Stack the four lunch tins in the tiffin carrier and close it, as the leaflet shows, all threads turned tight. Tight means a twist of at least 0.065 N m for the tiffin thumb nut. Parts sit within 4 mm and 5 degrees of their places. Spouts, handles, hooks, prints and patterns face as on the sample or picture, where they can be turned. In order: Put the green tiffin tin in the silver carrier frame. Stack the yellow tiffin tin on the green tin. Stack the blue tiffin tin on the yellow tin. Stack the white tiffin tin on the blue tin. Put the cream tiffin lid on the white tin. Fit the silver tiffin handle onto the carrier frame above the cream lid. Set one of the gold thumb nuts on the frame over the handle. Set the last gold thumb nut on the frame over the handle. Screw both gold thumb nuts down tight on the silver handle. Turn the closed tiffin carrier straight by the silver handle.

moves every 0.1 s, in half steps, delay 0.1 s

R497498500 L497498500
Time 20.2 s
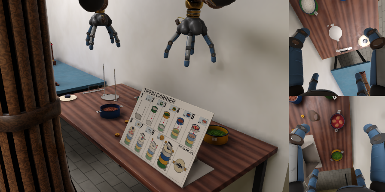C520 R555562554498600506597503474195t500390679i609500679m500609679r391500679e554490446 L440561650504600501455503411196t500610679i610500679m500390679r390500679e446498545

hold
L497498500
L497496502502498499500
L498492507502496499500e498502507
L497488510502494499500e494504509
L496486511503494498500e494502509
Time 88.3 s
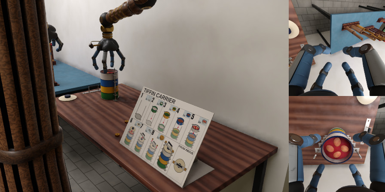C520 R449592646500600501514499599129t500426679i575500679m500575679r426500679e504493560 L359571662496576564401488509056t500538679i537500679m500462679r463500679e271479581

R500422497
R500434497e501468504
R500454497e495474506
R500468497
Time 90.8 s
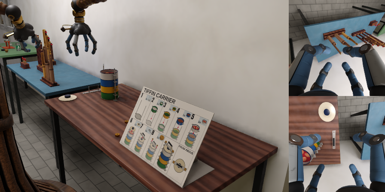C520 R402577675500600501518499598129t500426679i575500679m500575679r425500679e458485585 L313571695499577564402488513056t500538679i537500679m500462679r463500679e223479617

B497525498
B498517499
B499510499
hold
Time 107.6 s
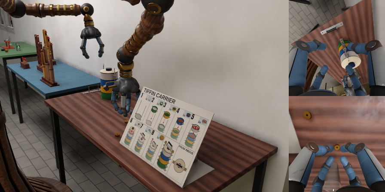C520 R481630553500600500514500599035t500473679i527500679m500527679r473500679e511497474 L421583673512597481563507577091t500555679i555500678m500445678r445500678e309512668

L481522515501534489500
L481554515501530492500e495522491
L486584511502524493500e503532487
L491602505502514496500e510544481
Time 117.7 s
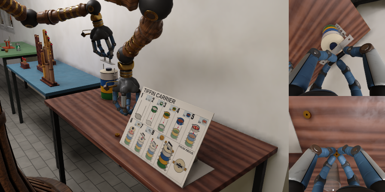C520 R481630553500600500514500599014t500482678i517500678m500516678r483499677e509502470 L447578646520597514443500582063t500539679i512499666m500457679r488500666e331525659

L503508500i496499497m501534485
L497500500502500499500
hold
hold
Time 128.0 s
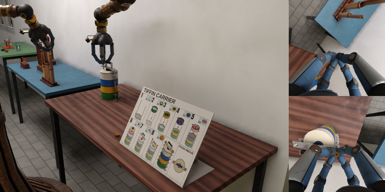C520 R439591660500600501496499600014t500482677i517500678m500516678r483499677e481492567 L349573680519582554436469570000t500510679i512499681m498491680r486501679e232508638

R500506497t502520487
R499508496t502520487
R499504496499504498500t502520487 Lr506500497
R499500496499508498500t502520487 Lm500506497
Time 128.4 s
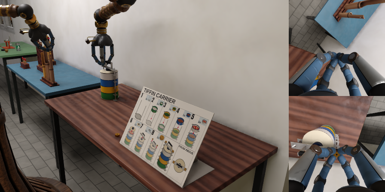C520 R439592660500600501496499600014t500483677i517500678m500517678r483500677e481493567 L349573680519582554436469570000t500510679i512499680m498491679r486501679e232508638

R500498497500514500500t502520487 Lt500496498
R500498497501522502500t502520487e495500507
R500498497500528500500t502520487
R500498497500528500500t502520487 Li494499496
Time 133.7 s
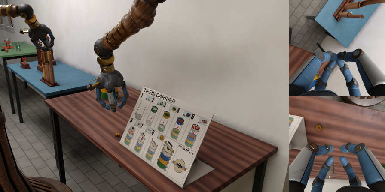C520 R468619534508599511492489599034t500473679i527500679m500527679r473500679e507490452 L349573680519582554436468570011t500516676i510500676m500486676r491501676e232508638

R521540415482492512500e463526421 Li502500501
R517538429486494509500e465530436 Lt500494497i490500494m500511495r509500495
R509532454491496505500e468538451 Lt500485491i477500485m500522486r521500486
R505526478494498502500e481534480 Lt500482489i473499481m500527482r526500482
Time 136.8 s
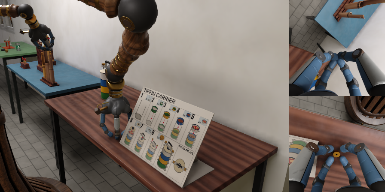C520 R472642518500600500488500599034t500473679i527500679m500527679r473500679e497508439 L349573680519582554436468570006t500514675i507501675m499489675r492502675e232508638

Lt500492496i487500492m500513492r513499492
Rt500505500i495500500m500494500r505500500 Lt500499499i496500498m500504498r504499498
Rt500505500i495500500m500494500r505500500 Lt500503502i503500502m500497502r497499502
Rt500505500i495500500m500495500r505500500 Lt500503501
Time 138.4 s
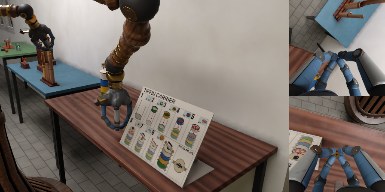C520 R472630518500600500488500599014t500483678i516500678m500517678r482500678e498500436 L349573680519582554436468570012t500517677i509500676m499485676r490501676e232508638

R499490498 Lt500481488i474499480m501527481r526500481
Lt500485491i478499484m501522485r521500485
Lt500493496i487500492m500513492r512499493
Lt500499500i496500498m500504498r504499499
Lt500504502i503500502m500497502r497499502
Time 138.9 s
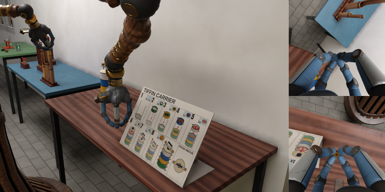C520 R472629518500600500488500599014t500483678i516500678m500517678r482500678e498499436 L349573680519582554436468570007t500514675i507500675m499488675r492501675e232508638

Li502501501
R498496510
R497490521 Lt500494497i491500495m500508495r508499496
R495482538 Lt500486492i480500487m500520487r519499487
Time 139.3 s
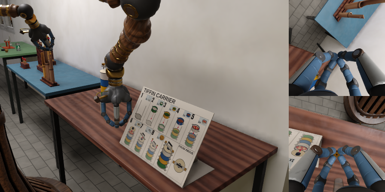C520 R471628520500600500488500599014t500483678i516500678m500517678r482500678e499500438 L349573680519582554436468570011t500516677i508501676m499486676r490501676e232508638

R493476558 Lt500481488i474500480m499526481r525499481
R490470576500502500500i476499485 Lt500487492i480500486m500519487r518499487
R489464587 Lt500494497i489500493m500509494r509499494
R488460593500502500500 Lt500501501i498499500m500501500r501500500
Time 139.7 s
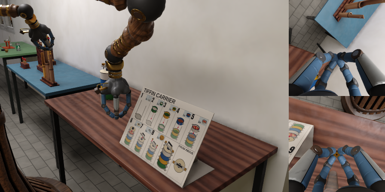C520 R470622536500600500489500599014t500483678i516500678m500517678r482500678e504502450 L349573680519582554436468570007t500514676i507500675m499488675r491501675e232508638

R488460595 Lt500504502i502499502m500497502r497500502
R488460595500502500500e523508590 Lt500503501i502499501m500497501
R487462594e520504593 Lm500499500
R487462594502502499500e514506589 Lt500494497i492499495m500508495r508500495
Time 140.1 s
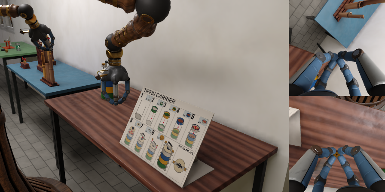C520 R467614557500600499490501600014t500483678i516500678m500517678r482500678e509504470 L349573680519582554436468570014t500517677i509500677m499484676r489501677e232508638

R487460594e510504588 Lt500486492i480500487m500521487r520500487
R490460594e509498589 Lt500481488i474499480m501527481r526499481
R490460594502502499500e504498590 Lt500488492i481500486m501519487r519499487
R490462594e502496587 Lt500495496i489500493m500510494r510499493
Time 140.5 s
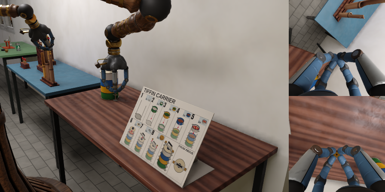C520 R465605578500600500492500600014t500483678i516500678m500517678r482500678e510504490 L349573680519582554436468570006t500513675i506500675m498488674r492501675e232508638

R488462593501502502500e497492588 Lt500501500i498500499m500501500r501499499
R488460593 Lt500503502i503500502m500497502r497499502
R490460594502502499500 Li502500501
R490460594 Lr499499501
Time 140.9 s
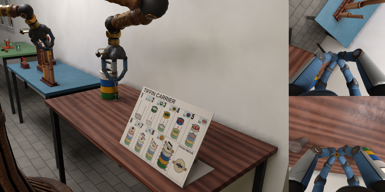C520 R462597599500600500493500600014t500483678i516500678m500517678r482500678e509502509 L349573680519582554436468570013t500517677i509500677m498485677r489501677e232508638

R490460591 Lt500494497i491500495m500508495r508499495
R488460593503502500500e479484585 Lt500486492i480500487m500521487r520499487
R490462591e476480584 Lt500482488i474500480m500527481r526499481
R491466583502502499500 Lt500488492i481500486m500520487r519499487
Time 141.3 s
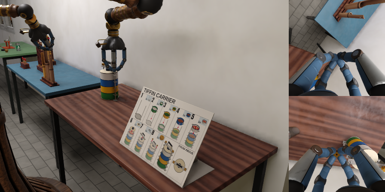C520 R460589618500600500494500600014t500483678i516500678m500517678r482500678e506500523 L349573680519582554436468570007t500514676i506500675m498488675r491501675e232508638

R490472570 Lt500495496i489500493m500510494r510499493
R494488549 Lt500501500i498499499m500501499r501500499
R499504527 Lt500503502i502500502m500497502r497500502
R500508510 Lr498500501
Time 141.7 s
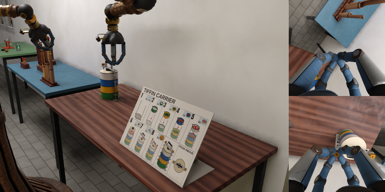C520 R459586633500600500495500600014t500483678i516500678m500517678r482500678e500498538 L349573680519582554436469570011t500516677i507500676m498486676r489501676e232508638

Lm500499501
Lt500494496i492499494m500509495r509499495
Lt500486491i480499486m500521487r520499487
Lt500483489i475499481m500526482r525499482
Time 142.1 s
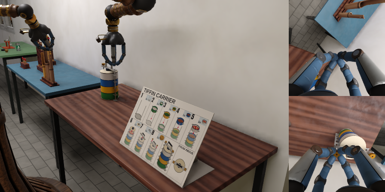C520 R459586633500600500495500600014t500483678i516500678m500517678r482500678e500498539 L349573680519582554436468570008t500514676i506500675m498487675r491501675e232508638

L500498497t500490495i485500490m500516490r516499490
Lt500497499i494500497m500506497r507499497
R502498496 Lt500503502i502500502m500497502r498500502
Lt500503501i502500501
Lm500499500r499500500
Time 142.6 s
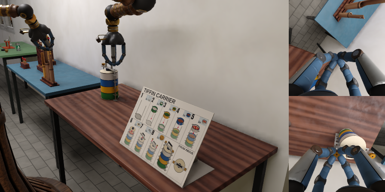C520 R459586633500600500495500600014t500483678i516500678m500517678r482500678e500498538 L349573680519582554436468570012t500517677i508500677m498485677r489502677e232508638

Lt500498499i498500498m500503498r502500498
Lt500490495i485500491m500516491r515499491
Lt500482489i475500482m500526483r525499483
Lt500486491i479500485m500521486r521499486
Rt499517490i477498486 Lt500493496i488500493m500512493r512499493
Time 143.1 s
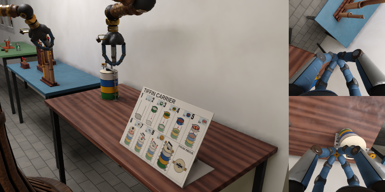C520 R459586633500600500495500600014t500483678i516500678m500517678r482500678e500498538 L349573680519582554436469570006t500514676i506500675m497489675r491502675e232508638

R499500496 Lt500499499i497500498m501503498r503500498
R498504494 Lt500503501i502501501m501497501r498500501
R498508494 Lm501498501
R496510493
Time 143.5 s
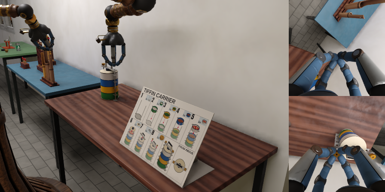C520 R458587632501600500495500600014t500483678i517500678m500517678r482500678e500499538 L349573680519582554436469570012t500517677i508501677m498486677r489502676e232508638

R498508494 Lt500499499i499501499m501502499r501500499
R502508499 Lt500490495i487501492m501515492r513499492
R503506500 Lt500483490i477501483m501525483r524499483
R503504500 Lt500485492i479500485m501522486r521499486
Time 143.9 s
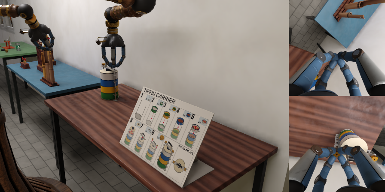C520 R458589632501600500495500600014t500483678i517500678m500517678r482500678e500500538 L349573680519582554436469570008t500515676i507501676m498488676r491502675e232508638

R503502500 Lt500493496i488500492m500512493r512499493
R502502499 Lt500499500i497500499m500503499r503500499
R500504497 Lt500503501i502500501m500498501r498500501
R500506497 Lm500498501
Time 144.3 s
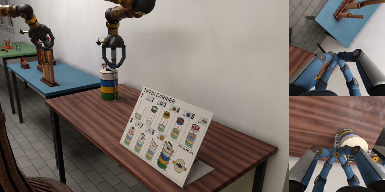C520 R459590633500600500495500600014t500483678i517500678m500517678r482500678e500501538 L349573680519582554436469570010t500516677i508501676m498487677r490502676e232508638

R500506497 Lm500499500
R500508497t499518489i476500485m499475484e498500504 Lt500499499i499500499m500502499r502500499
R500506497500504500500 Lt500490495i487499492m500514492r514499492
R500500497500508500500 Lt500483490i477499483m500524483r524499484
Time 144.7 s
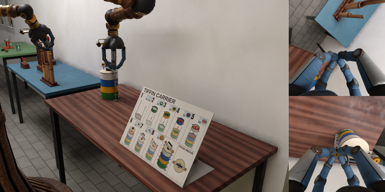C520 R459592633500600500496500600014t500483678i517500678m500517678r482500678e499501539 L349573680519582554436469570010t500516676i508501676m498487676r491502676e232508638

R500500497500514500500 Lt500485491i479499485m500521485r521499485
R500500497500520500500 Lt500493496i488500493m501511493r512500493
R500500497500524500500 Lt500500499i497500499m501502499r503500499
R500500497502528499500 Lt500503501i502500501m501497501r498500501
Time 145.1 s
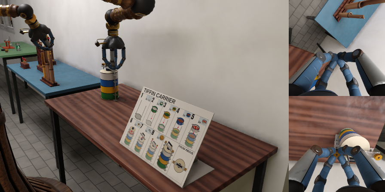C520 R459592633500600500510500599014t500483678i517500678m500517678r482501678e499502538 L349573680519582554436469570008t500515676i507501676m498488676r491502676e232508638

R500500497502528499500e497506503 Lm500498501
R500500497500526500500
R500500497501520502500 Lt500495498i493500496m500508496r507500496
R500500497501514502500 Lt500487493i481500488m501520488r519499488
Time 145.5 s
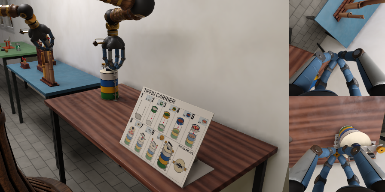C520 R459592633501600500529499596014t500483678i517500678m500517678r482500678e499504538 L349573680519582554436469570011t500517677i508501676m498486676r490502676e232508638

R500500497500508500500 Lt500482489i475500482m501526482r526500482
Lt500489494i484500489m501517489r516500489
Lt500496498i493500496m500507496r507499496
Lt500503501i502500501m500498501r498499501
Lm500497501r498499501
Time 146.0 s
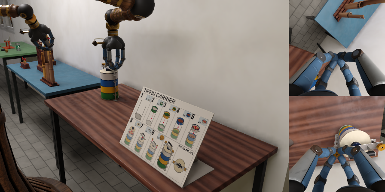C520 R459592633501600500532500595014t500483678i517500678m500517678r482500678e499504538 L349573680519582554436469570008t500515676i507501676m498488676r491502676e232508638

Rt500511494i485500492m499484491r516499491
Rt500502499i497500499m500497499r503500499 Lt500498499i498500499m500503499r502499499
Rt500499500i501500500m500501500r499500500 Lt500490494i486500491m500515491r514499491
Rt500499500i501500500m500501500r499500500 Lt500482489i475500482m500525482r524499482
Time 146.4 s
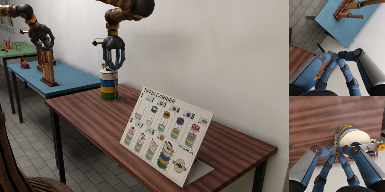C520 R459592633501600500532500595016t500482679i518500679m500518679r481500679e499504538 L349573680519582554436469570011t500517677i508501676m498486677r490502676e232508638

Rt500498499i502500499m500502499r498500499 Lm500524483r524499483
Rt500498499i502500499m500502499r498500499 Lt500491495i485500490m500514491r515499491
Rt500496500i504500500m500504500r496500500 Lt500498499i494500497m500505497r506500497
Lt500504502i502500502m501497502r497500502
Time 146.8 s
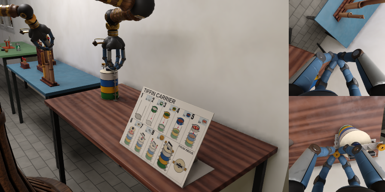C520 R459592633501600500532500595021t500479678i520500678m500520678r479500678e499504538 L349573680519582554436469570007t500514675i507501675m498488675r492502675e232508638

Ri503500500 Li502499501
Ri502500500m500502500
R500494497t500499500 Lt500498499i498499498m501502498r503500498
R500486497 Lt500489494i486499491m500514491r515499491
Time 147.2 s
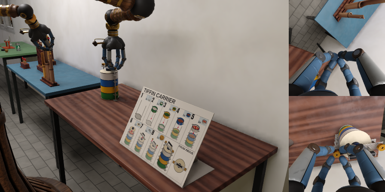C520 R459592633501600500532500595028t500476678i523500678m500524679r476500679e499504538 L349573680519582554436469570013t500518677i509501676m499486677r489502677e232508638

R500480497 Lt500482489i476499482m501524482r525499482
R500478497 Lt500483490m501523483r524499483
R500480497 Lt500491495i485500490m500514491r515500490
Lt500498499i494500497m500505498r506499497
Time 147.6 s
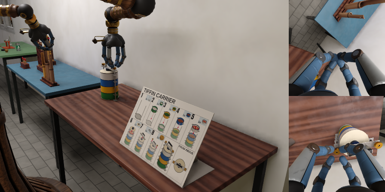C520 R459588633501600500532500595029t500476678i524500678m500524679r476500679e500502538 L349573680519582554436469570006t500513675i507500675m499488674r492501675e232508638

Lt500504502i503501502m500497502r498499502
Lt500503501r498499501
hold
Li499500500
